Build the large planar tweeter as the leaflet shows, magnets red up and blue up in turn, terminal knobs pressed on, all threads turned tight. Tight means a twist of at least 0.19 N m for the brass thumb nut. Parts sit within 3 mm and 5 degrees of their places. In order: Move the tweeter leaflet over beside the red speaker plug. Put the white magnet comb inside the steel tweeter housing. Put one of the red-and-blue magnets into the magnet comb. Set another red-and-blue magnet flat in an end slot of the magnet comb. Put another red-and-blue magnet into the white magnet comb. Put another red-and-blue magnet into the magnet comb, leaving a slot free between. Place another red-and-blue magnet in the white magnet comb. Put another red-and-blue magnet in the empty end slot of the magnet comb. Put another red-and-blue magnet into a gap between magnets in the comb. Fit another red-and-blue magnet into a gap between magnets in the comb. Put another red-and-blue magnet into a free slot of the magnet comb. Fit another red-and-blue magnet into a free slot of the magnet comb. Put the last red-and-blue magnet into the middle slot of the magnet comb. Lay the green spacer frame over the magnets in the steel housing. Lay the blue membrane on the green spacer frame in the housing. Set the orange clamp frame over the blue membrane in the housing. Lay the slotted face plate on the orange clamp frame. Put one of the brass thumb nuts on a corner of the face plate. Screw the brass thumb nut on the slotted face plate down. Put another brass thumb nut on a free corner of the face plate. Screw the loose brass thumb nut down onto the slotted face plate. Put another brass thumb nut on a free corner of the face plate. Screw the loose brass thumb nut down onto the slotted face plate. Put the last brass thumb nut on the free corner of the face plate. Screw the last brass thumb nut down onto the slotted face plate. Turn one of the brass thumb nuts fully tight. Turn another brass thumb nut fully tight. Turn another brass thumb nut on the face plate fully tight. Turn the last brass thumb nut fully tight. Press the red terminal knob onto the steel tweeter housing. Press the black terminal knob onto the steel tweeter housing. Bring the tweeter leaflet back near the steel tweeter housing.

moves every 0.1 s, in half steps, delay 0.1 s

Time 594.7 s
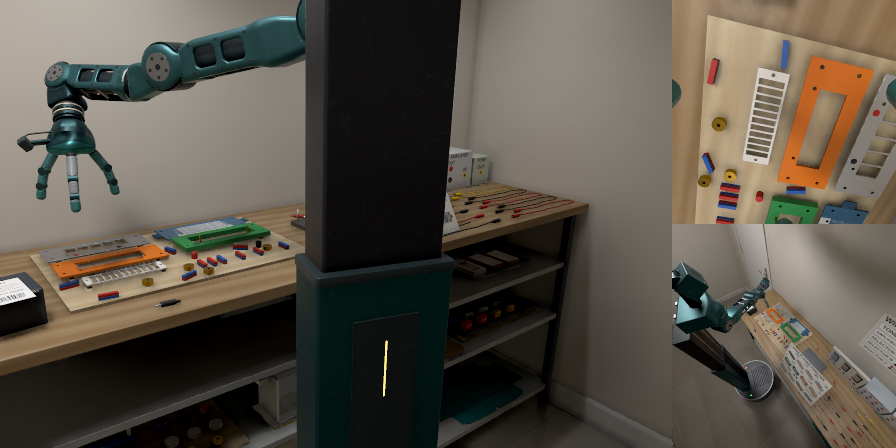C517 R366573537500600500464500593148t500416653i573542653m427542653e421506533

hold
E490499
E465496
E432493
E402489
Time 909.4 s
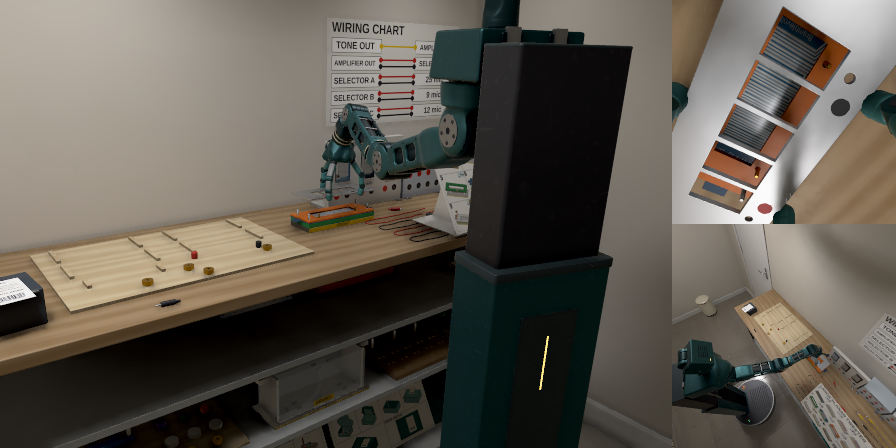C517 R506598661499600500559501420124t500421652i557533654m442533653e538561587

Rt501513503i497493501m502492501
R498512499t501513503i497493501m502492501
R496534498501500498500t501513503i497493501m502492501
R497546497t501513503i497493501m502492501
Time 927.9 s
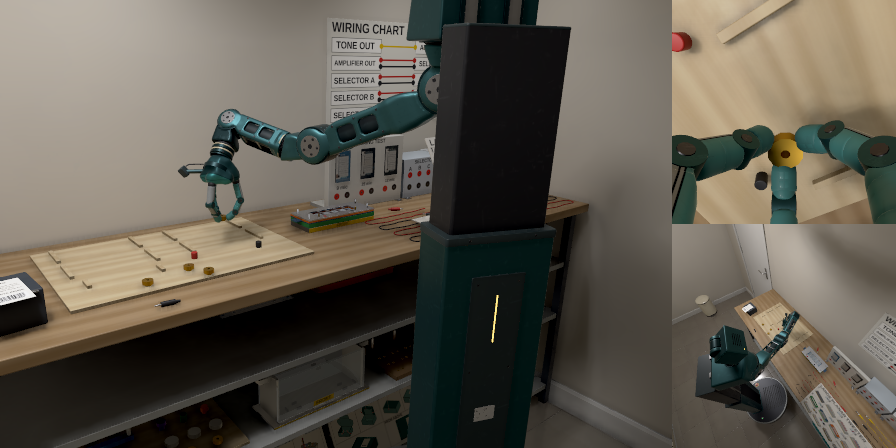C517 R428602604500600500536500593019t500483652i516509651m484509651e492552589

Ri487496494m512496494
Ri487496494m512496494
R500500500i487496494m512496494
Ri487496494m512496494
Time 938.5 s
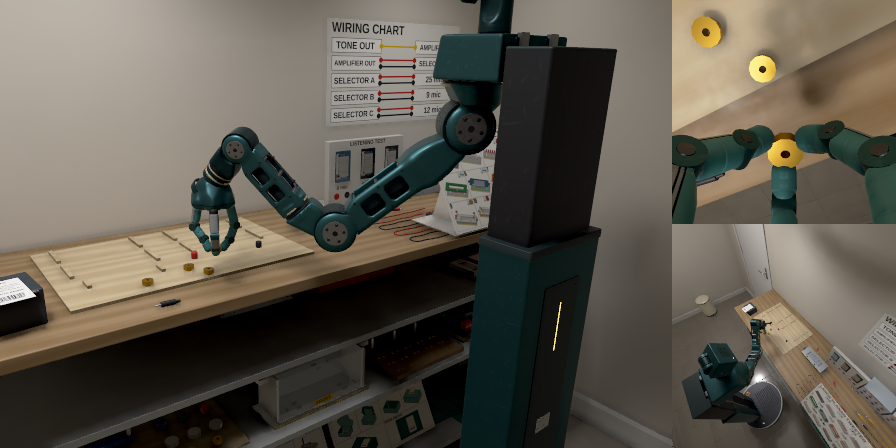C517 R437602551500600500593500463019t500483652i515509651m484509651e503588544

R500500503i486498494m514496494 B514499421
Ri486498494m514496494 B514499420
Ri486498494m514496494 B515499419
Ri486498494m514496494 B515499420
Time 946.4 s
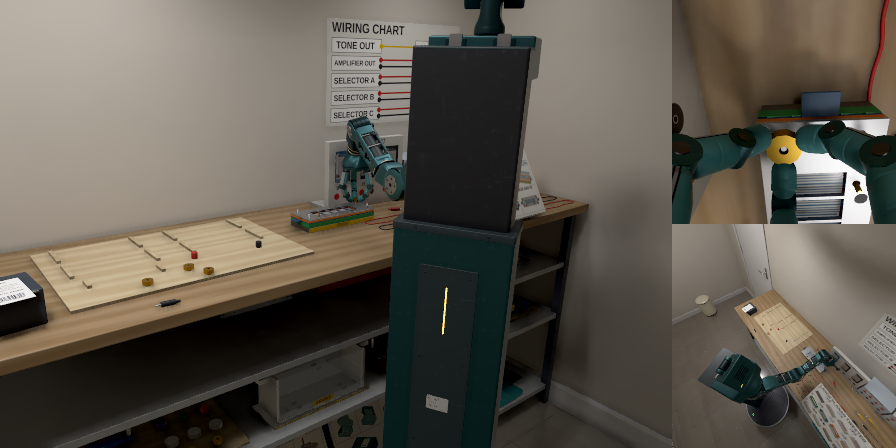C517 R520610688500600500512500401018t500482650i515509651m485509651e549582619

R500502500500600500500t500527483
R500504500500612500500t500524485i468482475m530483476
R502504499500614500500t500511494i484491491m515492491
R502502499499612498500t500499500i499500500m499500500
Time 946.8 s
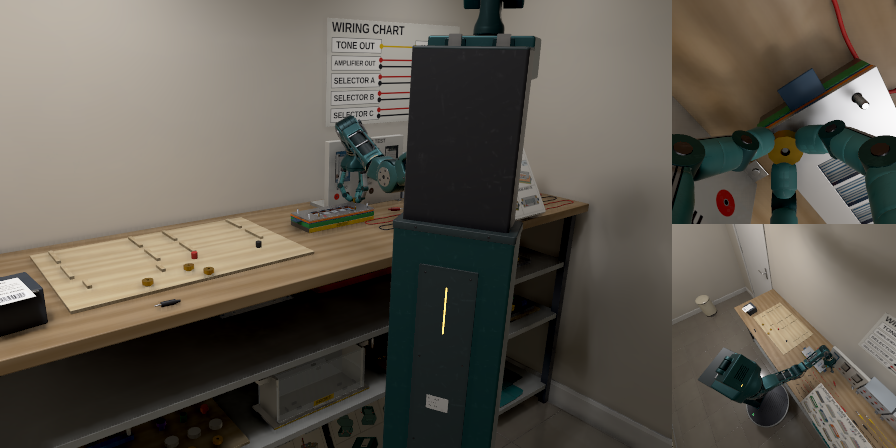C517 R520610688499600500437499423017t500483650i515509650m486508650e543573621

R500500500499546498500t500499500i501500500m499501500
R500498500499454498500t500499500i501501500m499501500
R502498499500402500500
R502498499500388500500t500497502i501501501m498501502
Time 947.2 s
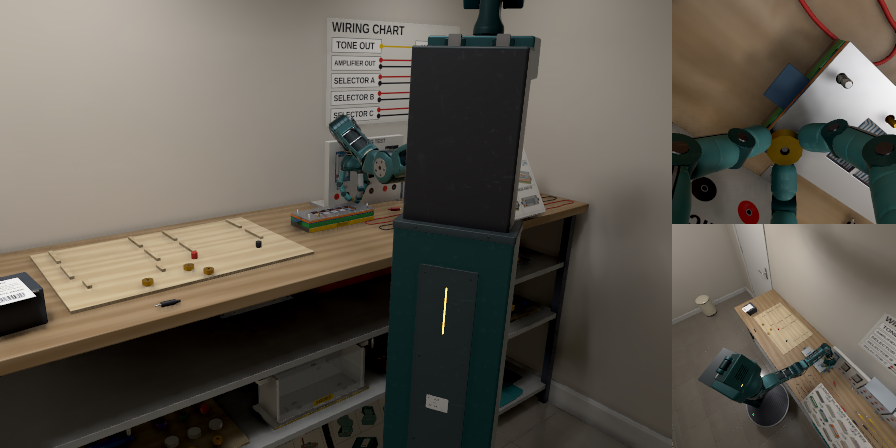C517 R520610688500600499447499415022t500481650i518510651m484509651e544575621

R502498499502386499500t500510496i485491492m514492493
R500498500503390501500t500522488i471483480m528484480
R501500502501456502500t500529482i465480471m535480470
R503502501501546502500t500526483i466480472m533481472
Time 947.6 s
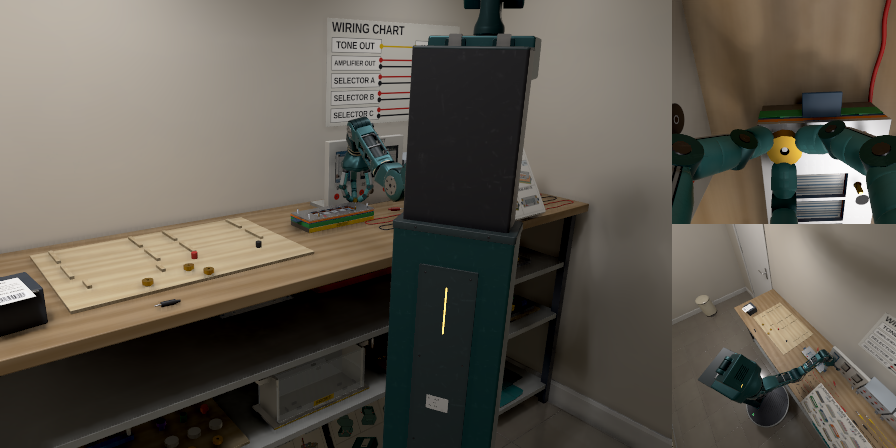C517 R520610688500600500510500400017t500483650i515509650m486508650e550583618

R502502499500598500500t500525484
R502502499500612500500t500523486i468482475m530483476
R500504500500614500500t500511495i484491492m515491492
R500502500500610500500t500499500i499500500m500500501
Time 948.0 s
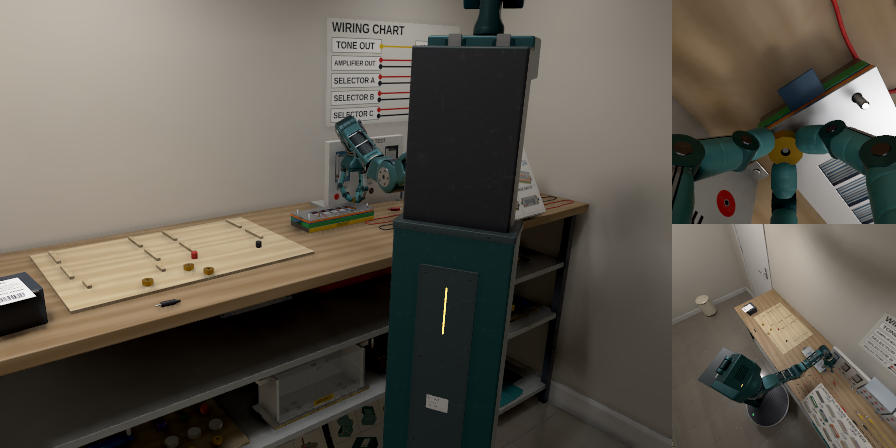C517 R520610688499600500436500423017t500483650i516509650m486508650e543573621

R501500497499546498500t500499500i501500500m499500500
R499500498499454498500t500499499m499500499
R500498500498402501500
R502498499500388500500t500496502i502501501m498501501
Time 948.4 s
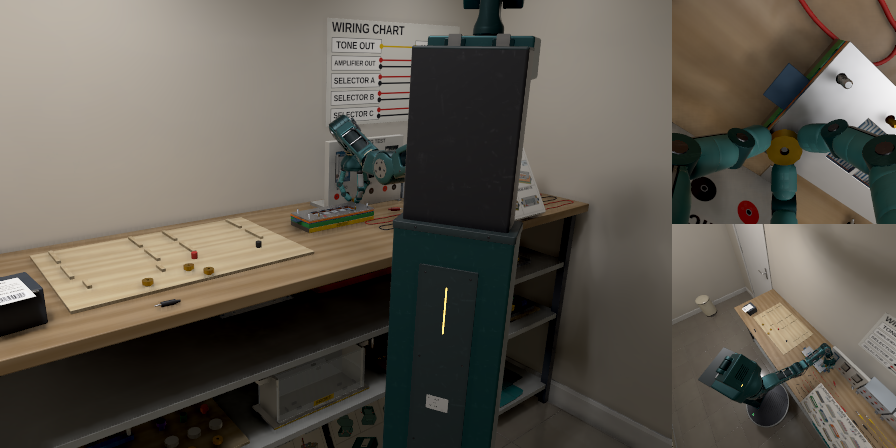C517 R520610688500600500439500421022t500481650i517510651m484509650e542571622

R502498499502386499500t500509497i485492493m514492494
R502500499502390499500t500522489i472484481m528484481
R501500502501454502500t500528482i466480472m534480471
R503502501501546502500t500526484m533481472
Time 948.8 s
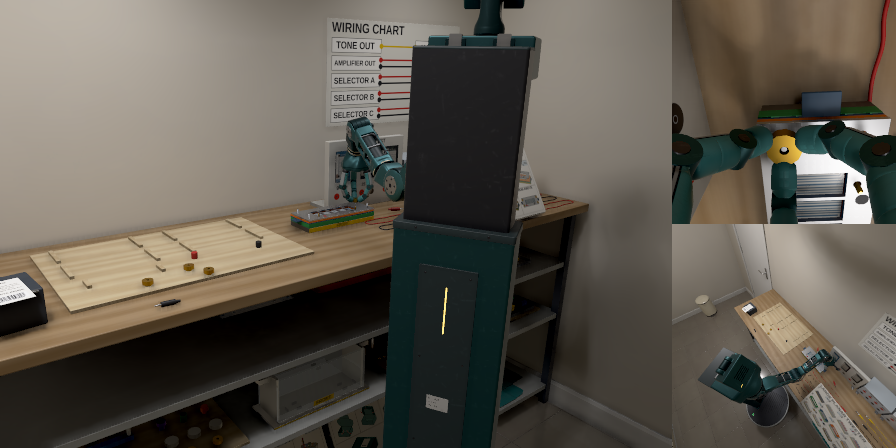C517 R520610688500600500510500401017t500483650i515509650m487508650e550583618

R503502501500600500500
R502502499500612500500t500522487i469482476m530483476
R502504499500612500500t500510495i485491492m515492492
R502502499500610500500t500499500i500500501m500500501
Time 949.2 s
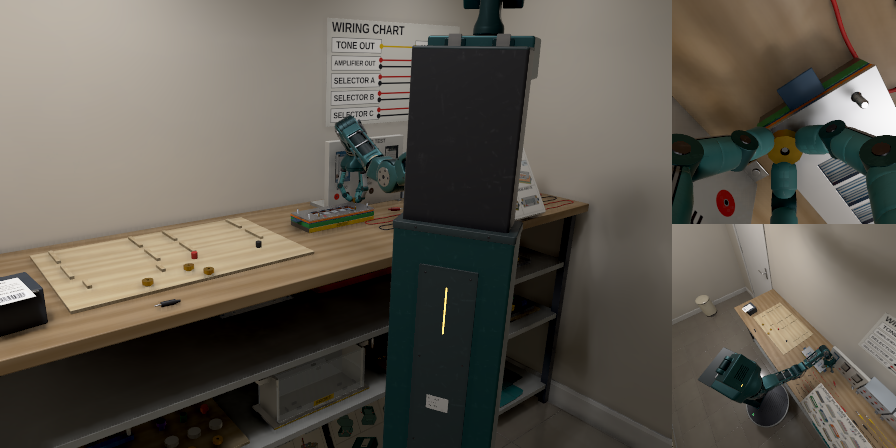C517 R520610688499600500437500423017t500483649i516509650m487508650e543573621

R502500499499546498500i501500500m499500500
R500500500499454498500
R500498500500402500500
R502498499500388500500t500496502i502501501m498501501
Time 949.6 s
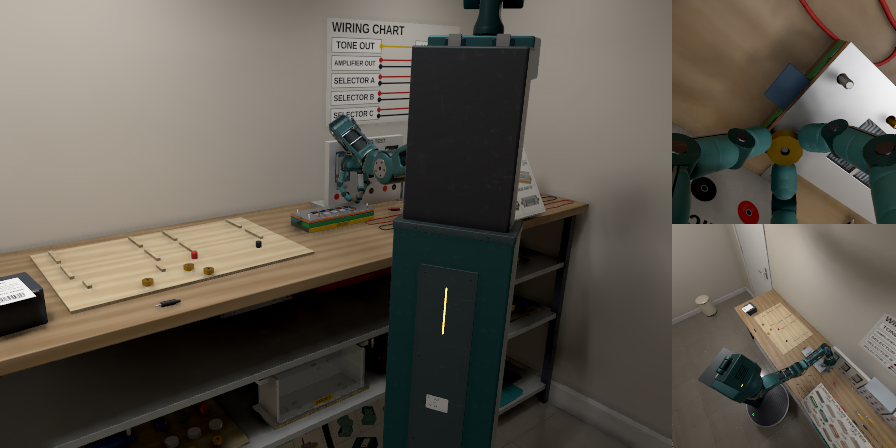C517 R520610688500600500447500415022t500481650i518510651m484509651e544575620

R502498499500386500500t500509497i485491493m514492493
R502498499500390500500t500521489i472484481m528484480
R501500502503454501500t500528482i466480472m535480470
R503502501501546502500t500526484m534481472
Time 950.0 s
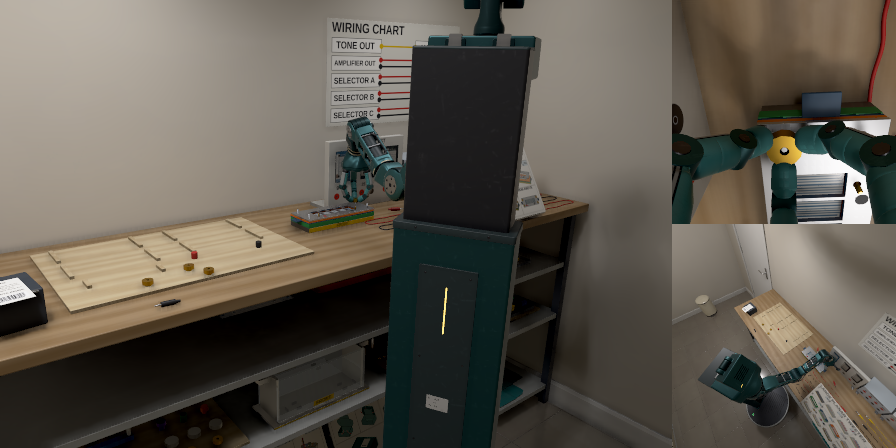C517 R520610688500600500510500401017t500483649i515509650m486508650e550583618

R502502499501600502500t500524485
R502502499500612500500t500522487i469482477m530483476
R502502499500614500500t500510495i485491492m515491492
R500502500499612498500t500499500i500500501m500500501
